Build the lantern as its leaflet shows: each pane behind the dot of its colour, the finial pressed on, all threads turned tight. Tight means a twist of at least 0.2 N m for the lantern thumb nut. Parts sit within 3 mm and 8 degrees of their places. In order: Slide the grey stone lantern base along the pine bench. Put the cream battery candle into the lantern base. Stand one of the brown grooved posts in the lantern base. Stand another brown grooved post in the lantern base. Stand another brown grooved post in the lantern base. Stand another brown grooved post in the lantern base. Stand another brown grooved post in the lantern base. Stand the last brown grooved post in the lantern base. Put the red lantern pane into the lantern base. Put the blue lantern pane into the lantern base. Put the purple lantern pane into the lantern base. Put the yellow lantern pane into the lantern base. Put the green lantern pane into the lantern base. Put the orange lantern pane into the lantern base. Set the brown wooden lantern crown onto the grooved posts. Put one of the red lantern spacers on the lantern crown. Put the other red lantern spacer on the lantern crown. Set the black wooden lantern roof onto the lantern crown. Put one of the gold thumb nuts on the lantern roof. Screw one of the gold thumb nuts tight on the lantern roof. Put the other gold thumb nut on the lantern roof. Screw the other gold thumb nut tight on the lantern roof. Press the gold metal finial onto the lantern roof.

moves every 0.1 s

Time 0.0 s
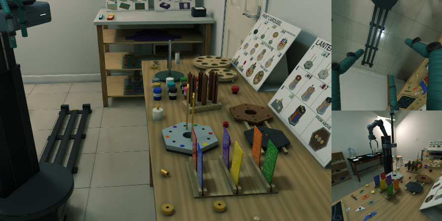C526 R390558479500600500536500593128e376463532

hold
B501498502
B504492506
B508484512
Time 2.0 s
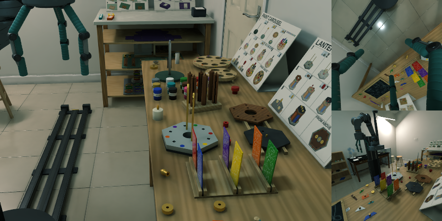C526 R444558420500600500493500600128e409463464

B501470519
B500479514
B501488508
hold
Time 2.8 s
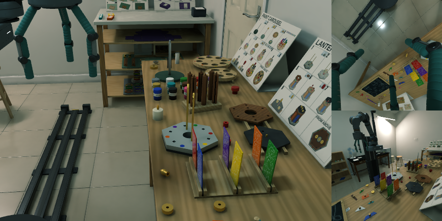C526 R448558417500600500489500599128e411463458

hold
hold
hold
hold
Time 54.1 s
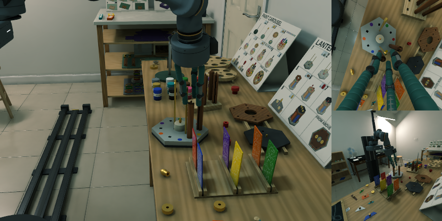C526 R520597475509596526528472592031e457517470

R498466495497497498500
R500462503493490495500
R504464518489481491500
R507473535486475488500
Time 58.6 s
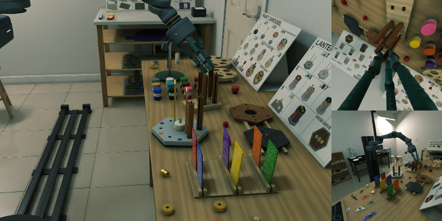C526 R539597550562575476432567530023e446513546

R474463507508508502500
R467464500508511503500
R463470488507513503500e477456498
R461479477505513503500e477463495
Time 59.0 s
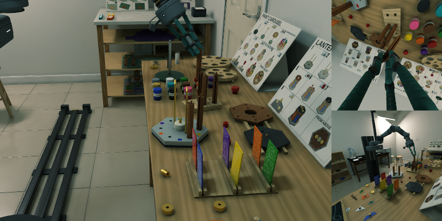C526 R526582550557579477436560547023e437493546

R462488467503512503500e480469490
R465494461502512504500e485476487
R470500456500512504500
R473504453499511503500
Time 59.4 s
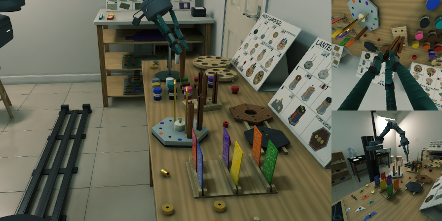C526 R511578534549582471443556560023e430482541

R477506452498511503500
R479506452497511503500
R483507451497511502500
R486508449497512501500
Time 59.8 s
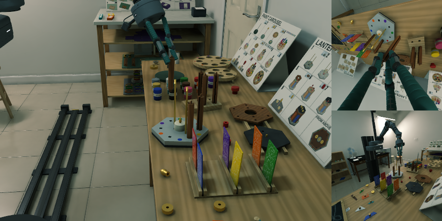C526 R502581512541582461451556567023e429480533

R489509449496512501500
R493510449496513501500
R499512452495514501500
R502514457495514500500
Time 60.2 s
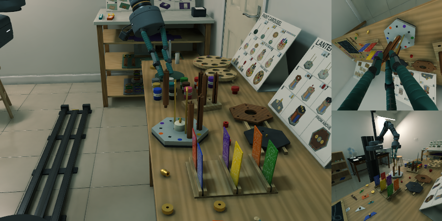C526 R499585490531580449464559572023e435484525

R505517465495513500500
R506519473495511500500
R507520482495509500500
R507519488495507499500
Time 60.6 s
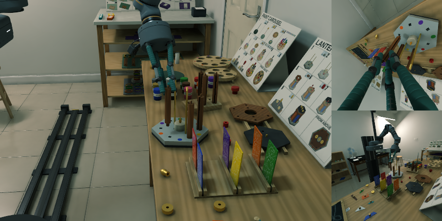C526 R502593478521576439477565573023e444496521

R504515494497504499500
R501511498499502500500
R500505500
hold
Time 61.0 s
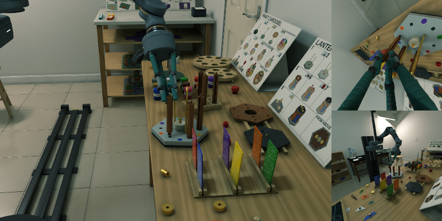C526 R503598476518574436480567572023e447502521

hold
R500500500
hold
R500502499
R501503499
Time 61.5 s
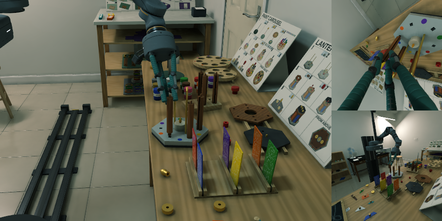C526 R503599476518575436480567572023e447502521

R501504499
R500505500
R500505500
R500504500
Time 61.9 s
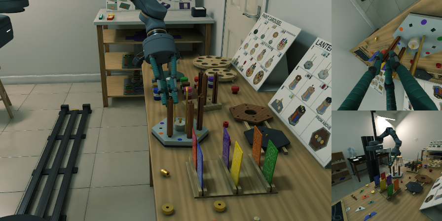C526 R503601476518575436480567572023e448504521

R500505500
R500505500
R500505500
R500504500
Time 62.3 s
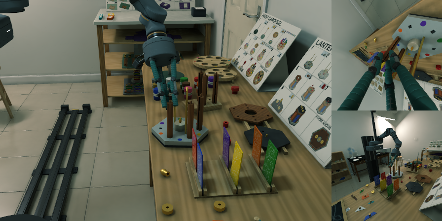C526 R503603476518574436480567572023e448506521

hold
hold
R500502500500499500510
R500502500500500500508
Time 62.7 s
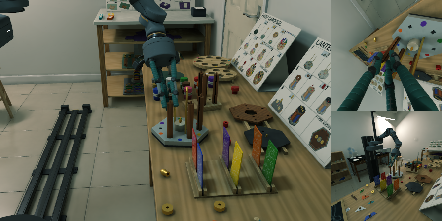C526 R503603476519574436480567571027e448506521

hold
hold
R500495501
R499487502
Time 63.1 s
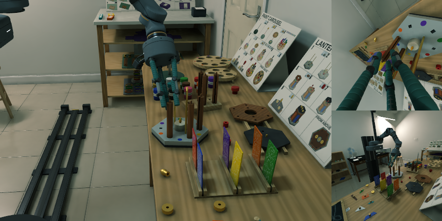C526 R503602476518574436480567571031e448506521

R497479508500499501500
R496472516501497502500
R498470526501493503500
R501471535502490504500
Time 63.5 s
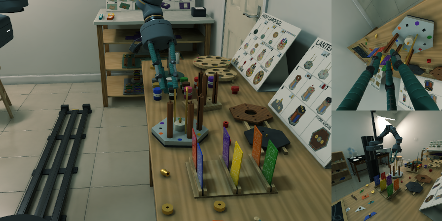C526 R502590484521576438472565571031e444496525

R506476543503487505500
R512482546504486504500
R518489546505485503500
R522494546505484502500
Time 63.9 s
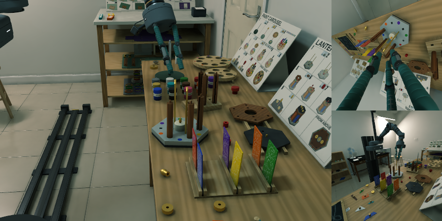C526 R507583505529581449454559566031e440488532

R525499546505484501500
R527504545505484500500
R528508543504485499500
R529512541503485498500
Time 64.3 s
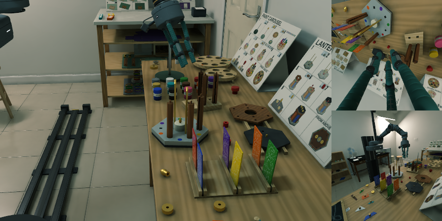C526 R519585524540583462439555557031e441492537

R528514537502486497500
R526514530501488497500
R522515523500491498500
R517516516498494498500
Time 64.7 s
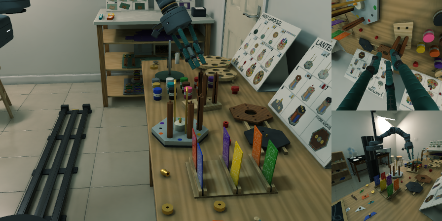C526 R528590536547583468433556548031e445502540

R512515509498496498500
R507512504
R503507499500499499500
R501503498
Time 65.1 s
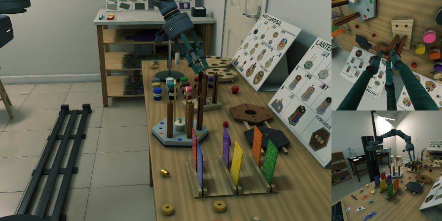C526 R531596538549581468432559544031e447508542

hold
hold
R501506500
R502512499
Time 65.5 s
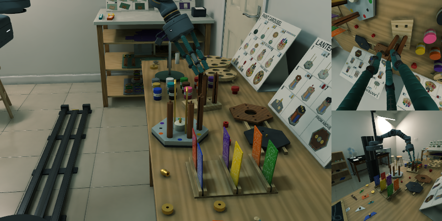C526 R531597538549581469432559544031e447509542

R503515498
R503515498
R502512499
R501508500
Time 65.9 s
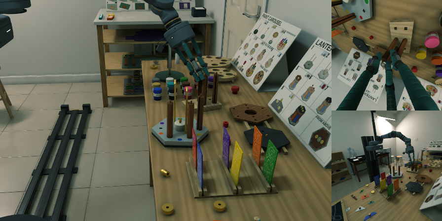C526 R533603538549581468432559544031e448515541

R501504500
hold
hold
hold
R500499500500500500487
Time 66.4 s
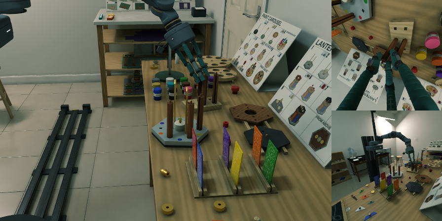C526 R533604537550581469432559544031e448516541

hold
R500499500
hold
hold
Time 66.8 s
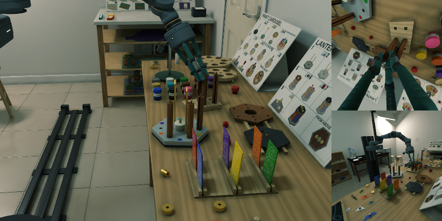C526 R533603537550581469432559544023e448515541

R500498500
R500491500500500500505
R498482498
R490475490500503500500
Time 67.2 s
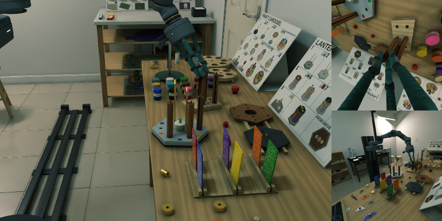C526 R532598537550581468432559544023e448512541

R480472481500505500500
R472475472499508500500e484463496
R466480465499510501500e482468494
R464485462499511501500
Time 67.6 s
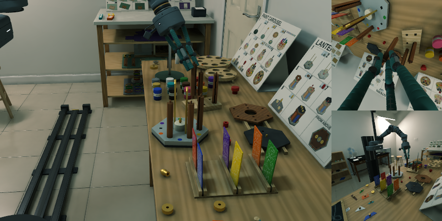C526 R520588524546581463438559552023e441495539

R464489460499511501500
R464493458499512501500
R464496458499512501500
R466501459499511501500
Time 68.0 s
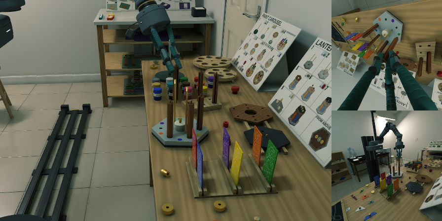C526 R504585506539581456447559561023e434486533

R469507461499510500500
R476513466499509500500
R483516473500507500500
R491520480500504500500
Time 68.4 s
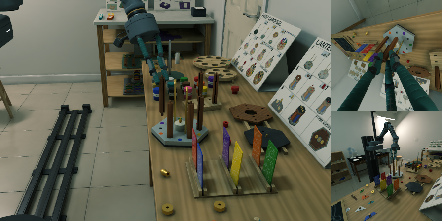C526 R495591492534581451454559566023e432486527

R496521486500502500500
R499517493500501500500
R500512498
R500506500
